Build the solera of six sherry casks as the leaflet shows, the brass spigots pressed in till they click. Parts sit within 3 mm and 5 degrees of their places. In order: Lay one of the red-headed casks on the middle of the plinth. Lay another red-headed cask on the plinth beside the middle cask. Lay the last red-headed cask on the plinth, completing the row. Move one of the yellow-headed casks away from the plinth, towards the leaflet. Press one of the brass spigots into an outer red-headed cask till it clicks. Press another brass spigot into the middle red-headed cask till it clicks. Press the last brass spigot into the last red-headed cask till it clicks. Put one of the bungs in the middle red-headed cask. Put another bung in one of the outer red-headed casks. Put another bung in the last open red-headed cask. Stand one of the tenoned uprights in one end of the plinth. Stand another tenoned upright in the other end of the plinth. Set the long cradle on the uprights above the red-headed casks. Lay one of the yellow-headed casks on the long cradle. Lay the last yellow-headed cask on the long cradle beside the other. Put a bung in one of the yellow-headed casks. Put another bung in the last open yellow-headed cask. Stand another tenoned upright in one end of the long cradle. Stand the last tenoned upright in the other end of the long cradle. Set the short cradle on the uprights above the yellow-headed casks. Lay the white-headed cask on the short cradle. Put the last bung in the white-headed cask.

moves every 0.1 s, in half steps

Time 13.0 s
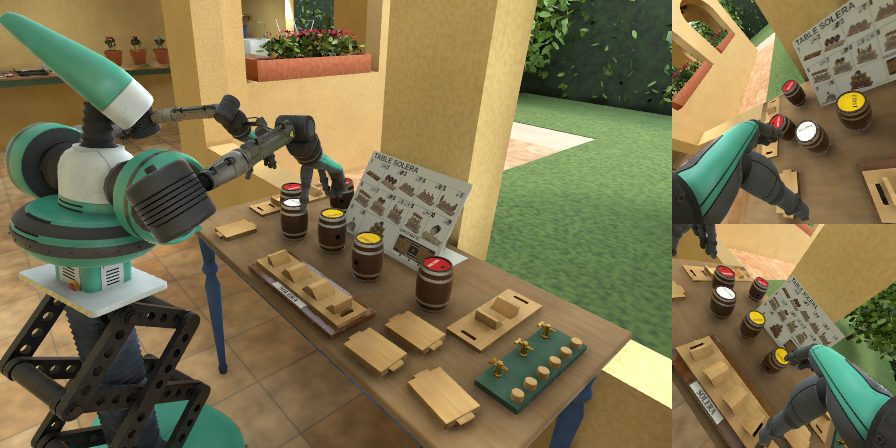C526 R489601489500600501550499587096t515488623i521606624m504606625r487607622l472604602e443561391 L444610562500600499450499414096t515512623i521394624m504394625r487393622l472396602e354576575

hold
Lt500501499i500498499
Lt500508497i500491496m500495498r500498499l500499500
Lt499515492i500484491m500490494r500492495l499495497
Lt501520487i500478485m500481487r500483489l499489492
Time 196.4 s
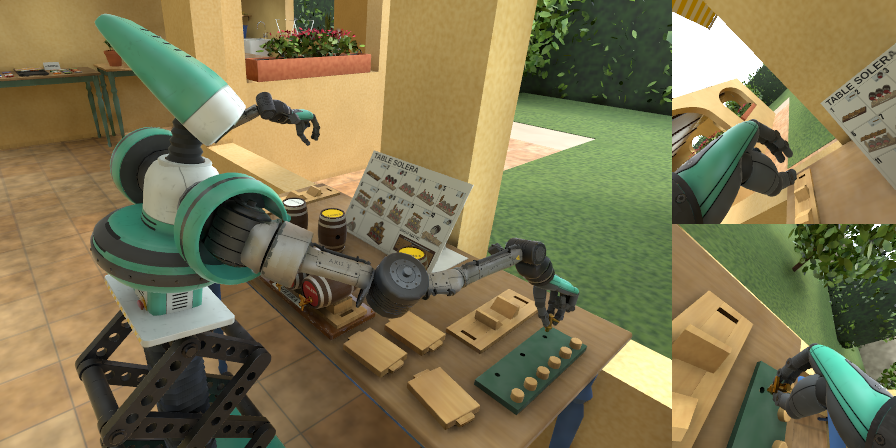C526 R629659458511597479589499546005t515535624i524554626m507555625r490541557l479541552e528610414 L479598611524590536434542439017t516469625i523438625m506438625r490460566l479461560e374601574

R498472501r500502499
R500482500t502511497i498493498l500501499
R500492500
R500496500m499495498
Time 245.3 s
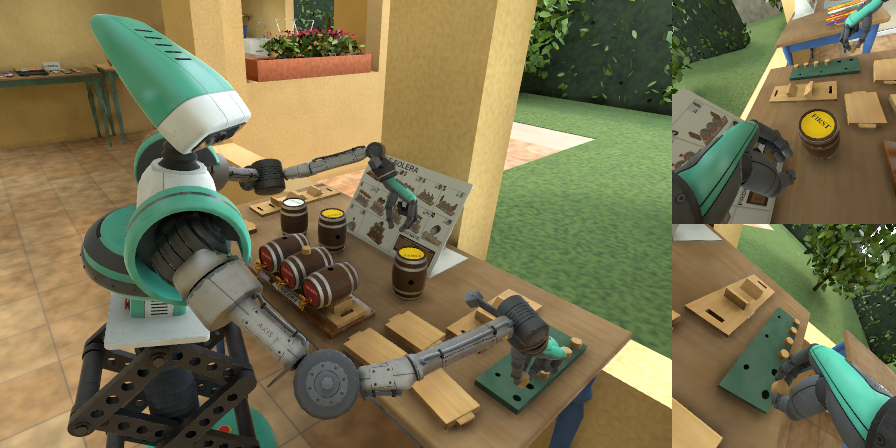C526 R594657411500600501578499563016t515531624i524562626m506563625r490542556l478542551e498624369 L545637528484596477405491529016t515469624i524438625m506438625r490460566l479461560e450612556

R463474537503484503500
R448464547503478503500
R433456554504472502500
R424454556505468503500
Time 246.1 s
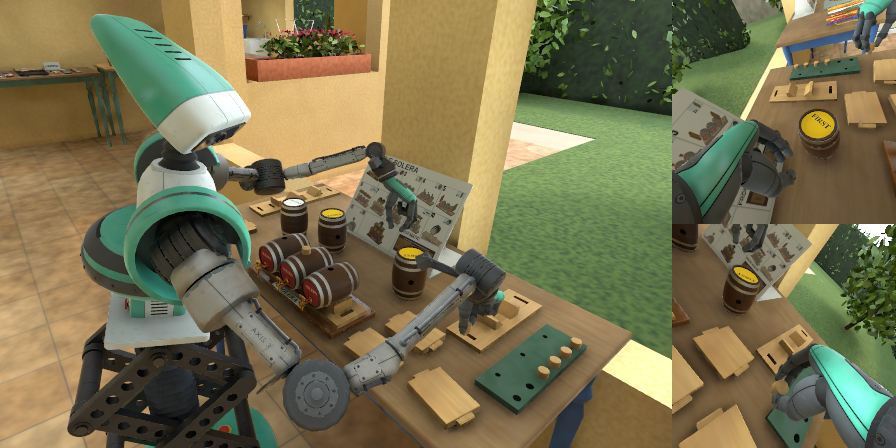C526 R568642432498600504547497588016t515531624i524562626m506563625r490542556l478542551e494625365 L545637528484596477405491529016t515469624i524438625m506438625r490460566l479461560e450612556

R418466561504462502500
R417470560504462502500
R420470560504462502500
R423472558503462500500
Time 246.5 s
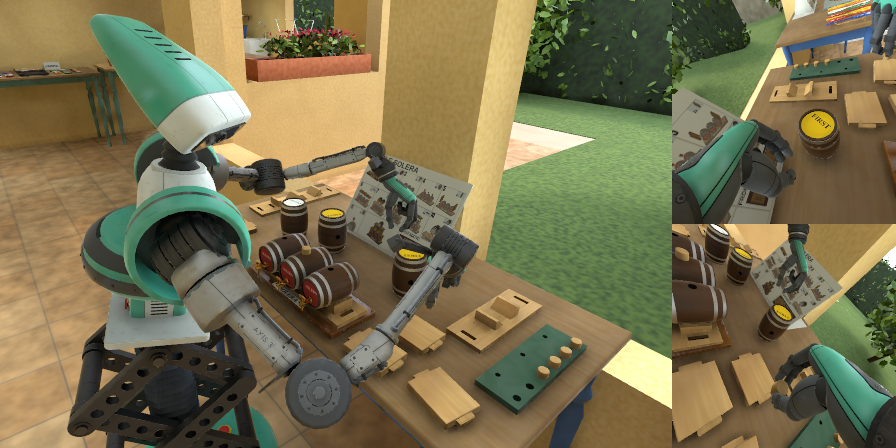C526 R551635445496600506522495598016t515531624i523562626m506563625r490543556l478542551e495626368 L545637528484596477405491529016t515469624i524438625m506438625r490460566l479461560e450612556

R423474558501462502500
R423476558500462500500
R423476558502462499500
R424478556502462499500
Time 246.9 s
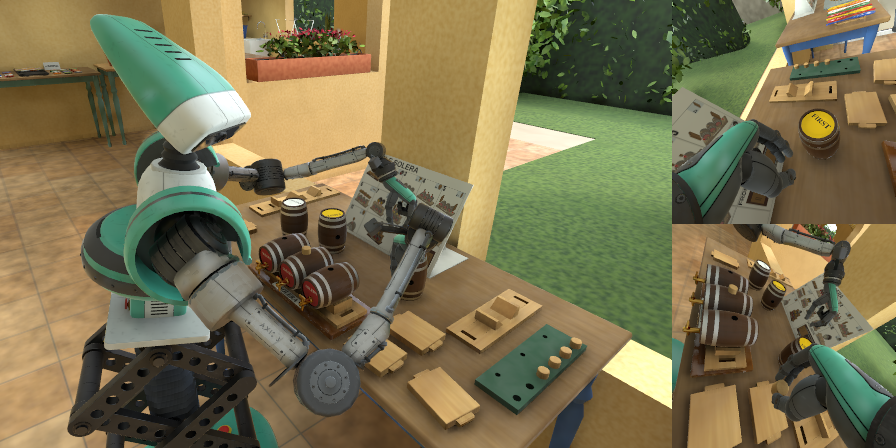C526 R535630457496600505495495600016t515531624i523562626m506563625r490543556l478542551e498627374 L545637528484596477405491529016t515469624i524438625m506438625r490460566l479461560e450612556

R424482556502462499500
R426484555499464498500
R426486555499464498500
R426488555500462497500
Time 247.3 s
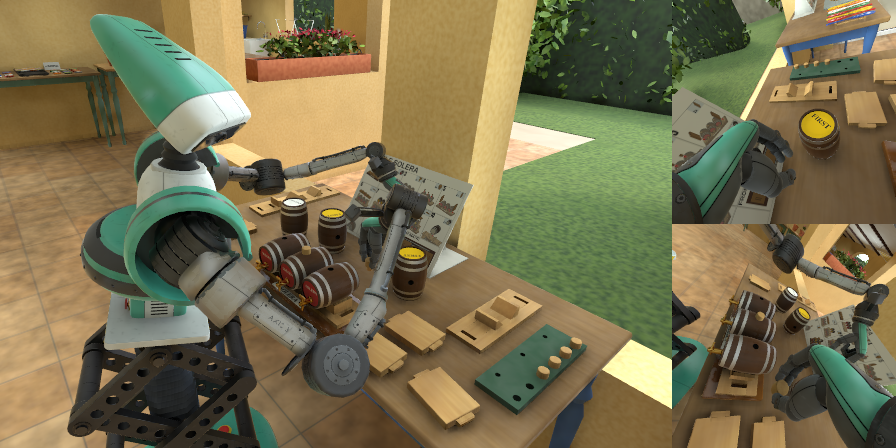C526 R519627468497600503468496595016t515531624i523562626m506563625r490543556l478542551e502628384 L545637528484596477405491529016t515469624i524438625m506438625r490460566l479461560e450612556

R426494555500462497500
R428498554499464496500
R435506550499468496500
R444516542497472497500
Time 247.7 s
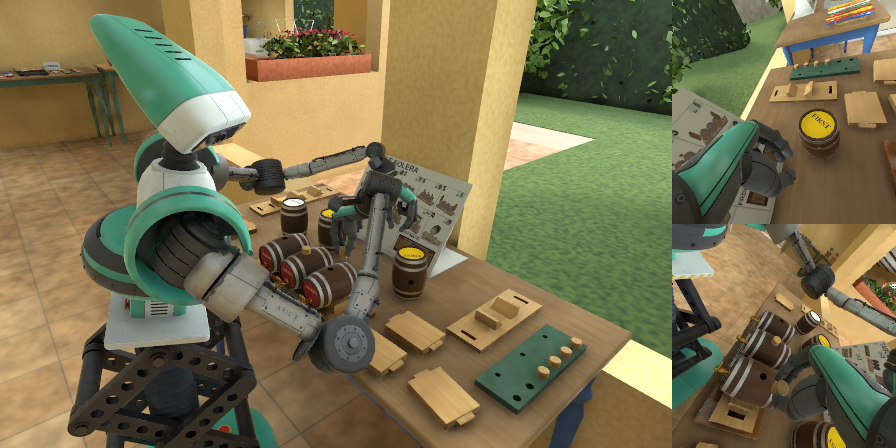C526 R505627480500600501445499583016t515531624i523562626m506563625r490543556l478542551e504628395 L545637528484596477405491529016t515469624i524438625m506438625r490460566l479461560e450612556

R461526528499480498500
R477530517500488500500
R490528506
R496520501
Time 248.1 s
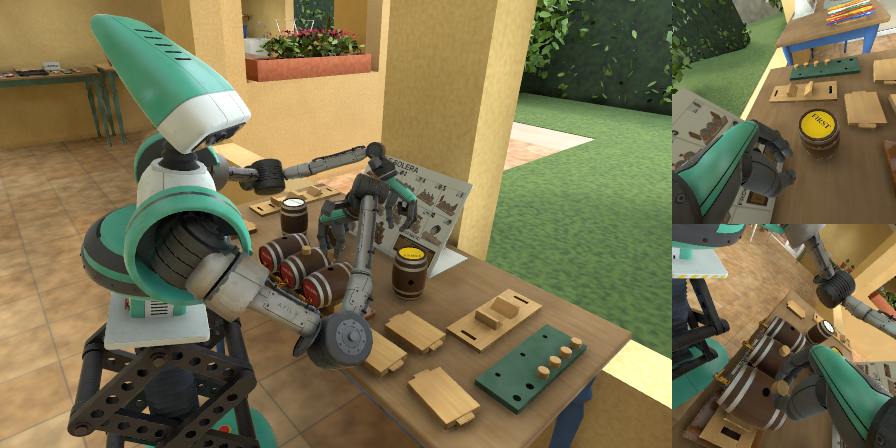C526 R499633484500600501436500577016t515531624i523562626m506563625r490543556l478542551e503630399 L545637528484596477405491529016t515469624i524438625m506438625r490460566l479461560e450612556

R499512498
R500506500
hold
hold
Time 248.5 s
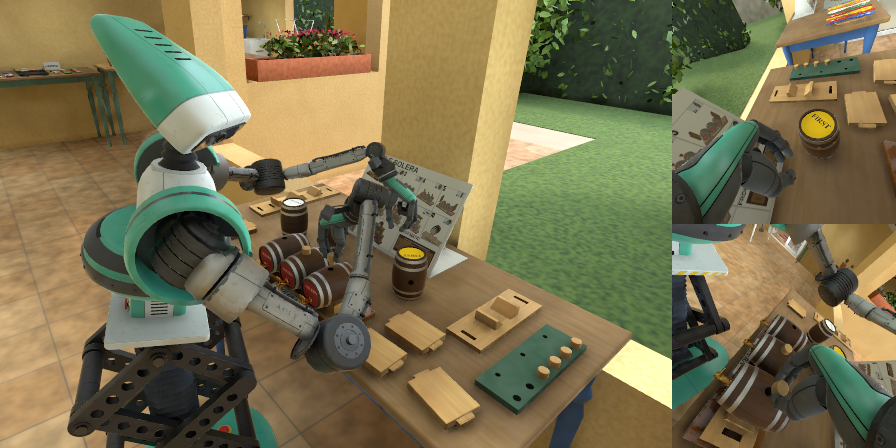C526 R499634484500600501437499577016t515531624i523562626m506563625r490543556l478542551e502631398 L545637528484596477405491529016t515469624i524438625m506438625r490460566l479461560e450612556

hold
R499502498502500499500
R499504498
R497508497
R496512495502500499500t500511497i499492497m500496499
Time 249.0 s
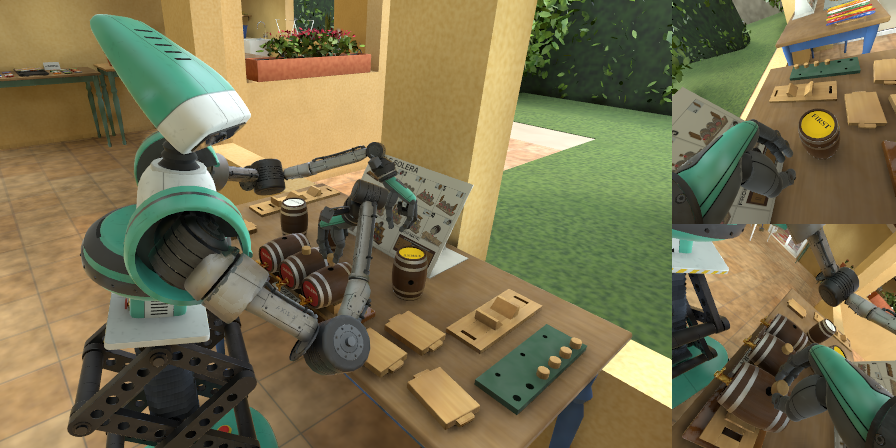C526 R499635484501600501437499577016t515531624i523562626m506563625r490543556l478542551e502631397 L545637528484596477405491529016t515469624i524438625m506438625r490460566l479461560e450612556

R497514497
R500514497
R500512497
R499510498
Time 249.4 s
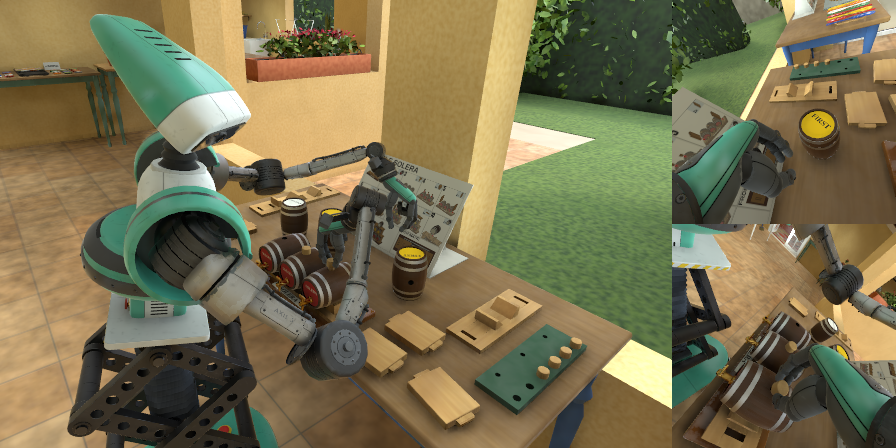C526 R499638483501600502437499577016t514531624i523561625m506563625r490543556l478542551e500633396 L545637528484596477405491529016t515469624i524438625m506438625r490460566l479461560e450612556

hold
hold
R500500500
hold
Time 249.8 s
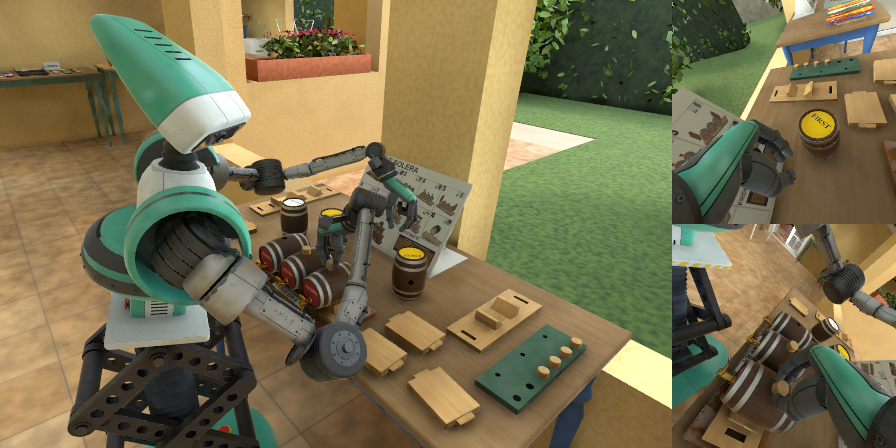C526 R499639483501600502437499577016t514531624i523561625m506563625r490543556l478542551e500633395 L545637528484596477405491529016t515469624i524438625m506438625r490460566l479461560e450612556

hold
R500504500
R500506500
R500508500
R500506500t502508498i499495499
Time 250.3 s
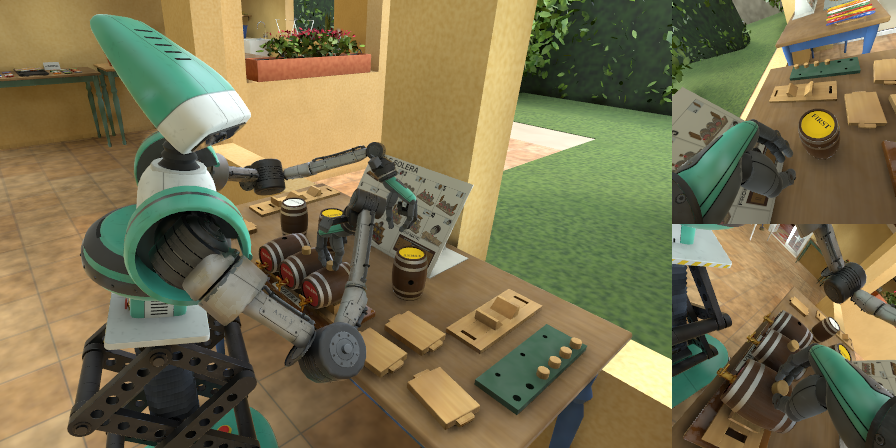C526 R499640483501600502436499577016t514531624i523561625m506563625r490543556l478542551e500633395 L545637528484596477405491529016t515469624i524438625m506438625r490460566l479461560e450612556

Rt501503499i500498499m500499499
Rt500499500i500501500m500501500
Ri500501500m500502500
Rt500498500i500502500m500502500
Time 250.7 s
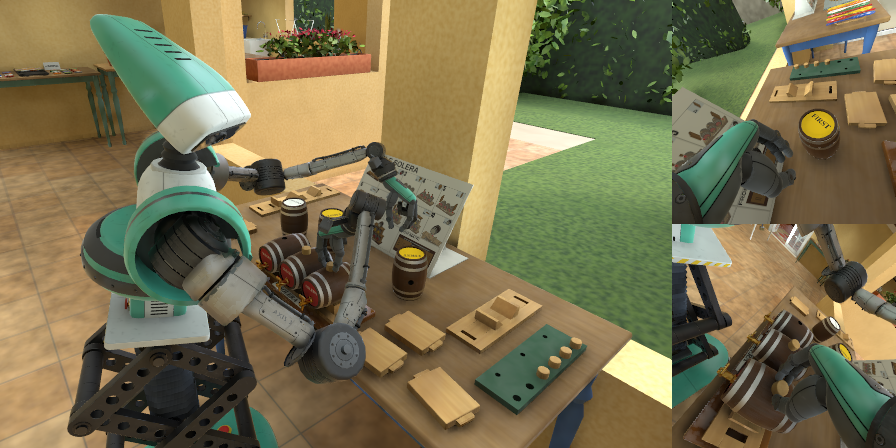C526 R499641483501600502437499577019t514529624i524563625m506565625r490543556l478542551e500634395 L545637528484596477405491529016t515469624i524438625m506438625r490460566l479461560e450612556

Rt500498500i500502500m500503500
Rt500494500i500506500m500505500r500499501l500499501
Rt500493500i500508500m500506500r500500503
Rr500498506l501498505
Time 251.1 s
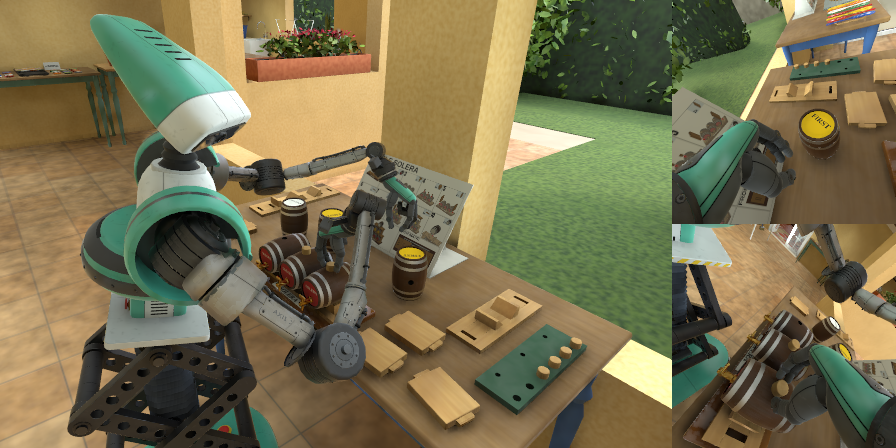C526 R499641483501600502437499577029t514524625i524568625m506570625r490542557l478541552e500634395 L545637528484596477405491529016t515469624i524438625m506438625r490460566l479461560e450612556

Rt501497500r500499504l501499504
Rr500498506l501498504
Rr500499505l500500504
Rr500499503l500500504
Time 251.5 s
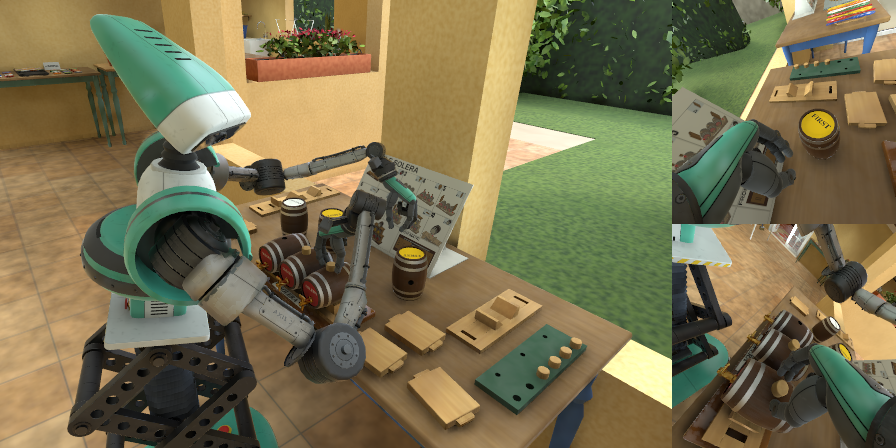C526 R499641483501600502437499577035t515522624i524572625m506572625r490540564l479539557e500634395 L545637528484596477405491529016t515469624i524438625m506438625r490460566l479461560e450612556

Rr500500502
hold
R500498500
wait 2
R499498498
R499496498
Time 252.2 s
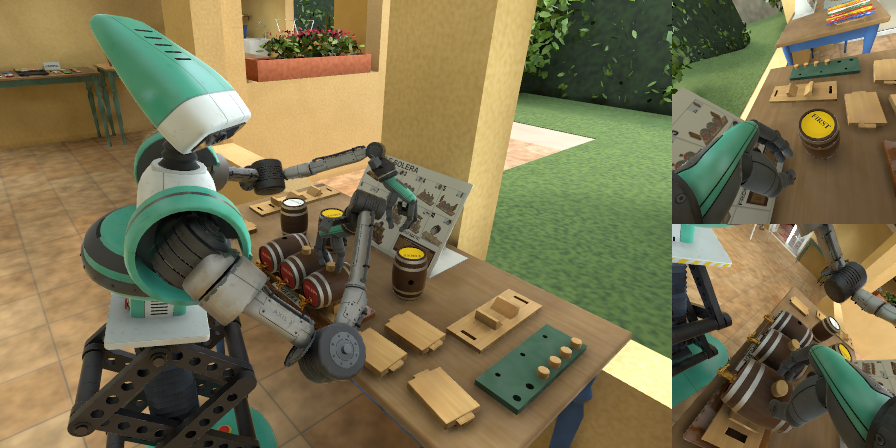C526 R499640483501600502437499577035t515521624i524572625m506572625r490540566l478539559e500634395 L545637528484596477405491529016t515469624i524438625m506438625r490460566l479461560e450612556

R500490500
R500480500
R500470500
R497470500
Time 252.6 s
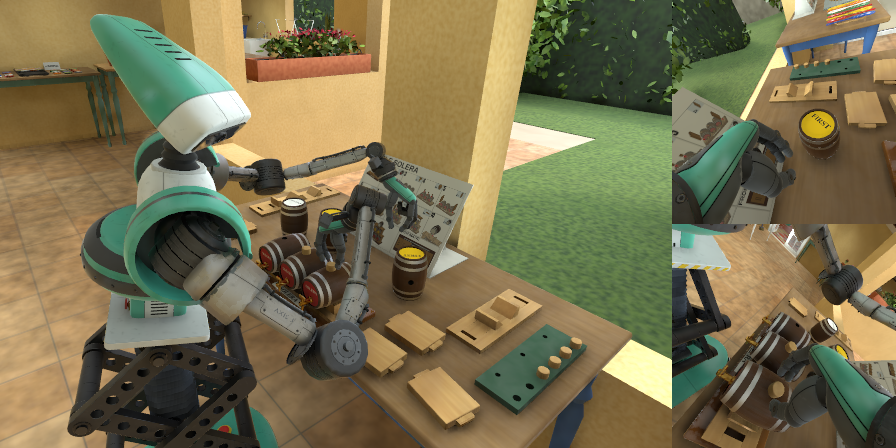C526 R499637483501600502437499577035t515521624i524572625m506572625r490540566l478539559e501632396 L545637528484596477405491529016t515469624i524438625m506438625r490460566l479461560e450612556

R499474498
R500482500
hold
hold
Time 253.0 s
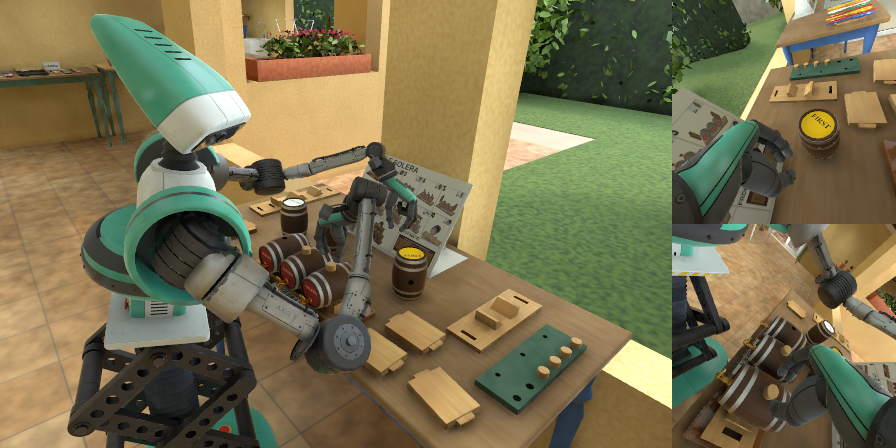C526 R499633483501600502437499577035t515521624i524572625m506572625r490540566l478539559e502631397 L545637528484596477405491529016t515469624i524438625m506438625r490460566l479461560e450612556

hold
R508496504501504502500t500499500i500501500m500502500 L494500508502496499500
R518494506501512502500 L487498519503492497500
R535490507500522503500i500501500 L479488537505486493500
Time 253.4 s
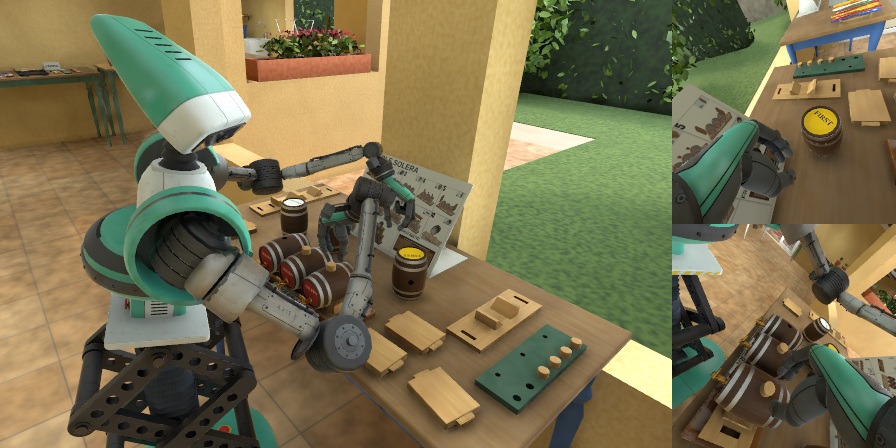C526 R501632484500600502441498581037t515521624i524573625m506573625r490540566l478539559e502630397 L544637531487597478404492525016t515469624i524438625m506438625r490460566l479461560e448613557

R549490505498530501500 L472474547507480489500
R561490501498536501500 L467460557513476484500
R568494497500538500500 L465450561516474481500
R570496493500540500500 L464444562516472481500
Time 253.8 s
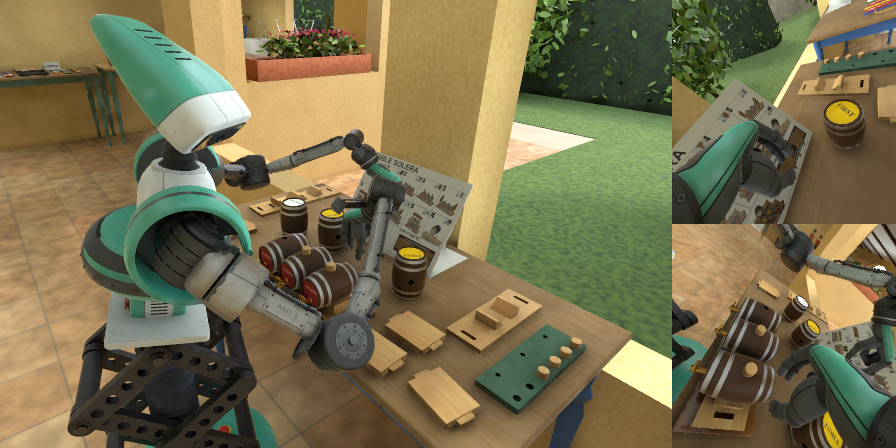C526 R514631484499600502463498593038t515521624i524573625m506574625r490540566l478539559e504628396 L538629543502599485400503508016t515469624i524438625m506438625r490460566l479461560e437612565

R572498492500540500500 L464444562516470481500
R572500489500540500500 L464444562516472481500
R572504486499538498500 L465444561516472481500
R574504485499538498500 L465444561516472481500
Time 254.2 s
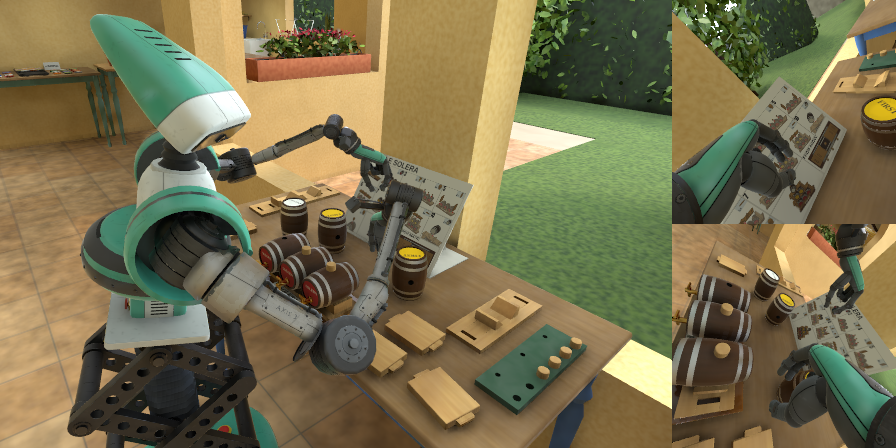C526 R529631482499600502491498600038t515521624i524573625m506574625r490540566l478539559e504627393 L531617557517598498402517488016t515469624i524438625m506438625r490460566l479461560e425609572

R575504483500538497500 L465446561517472480500
R574506479500540497500 L465446561517472480500
R574508476499540498500 L465446561516472481500e452474515
R575508473500540500500 L467448557514472483500
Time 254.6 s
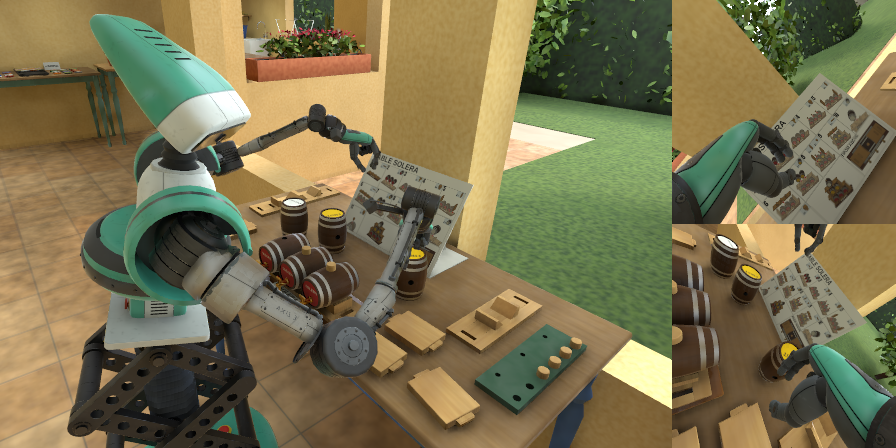C526 R545632477500600502519498598038t515521624i524573625m506574625r490540566l478539559e505626390 L524606571530594515410533471016t515469624i524438625m506438625r490460566l479461560e414605575

R576508472500538500500 L470452554515474484500
R573512469499538498500 L477466541512480487500
R575512468499540498500 L486476527508488491500
R572512465499540498500 L493488514505494496500
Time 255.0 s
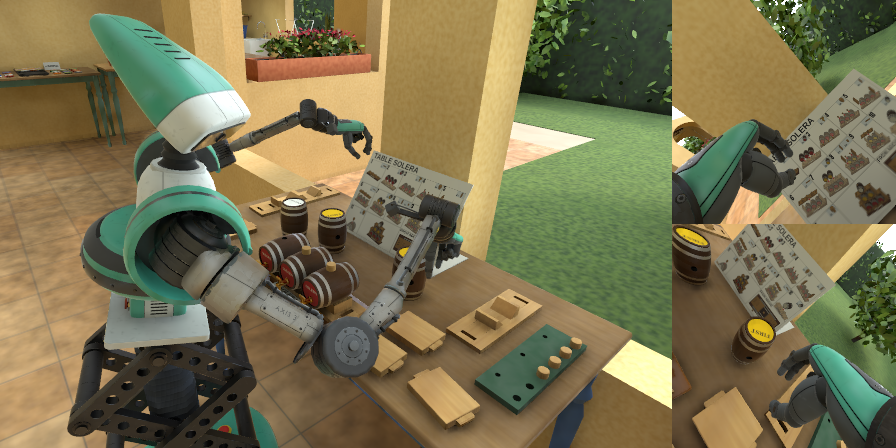C526 R561635471500600502546499589038t515521624i524573625m506574625r490540566l478539559e505624388 L521599579535590525417543463016t515469624i524438625m506438625r490460566l479461560e408602577

R571512463500538500500
R570512459499538498500
R570514456499540498500
R567514456500540497500
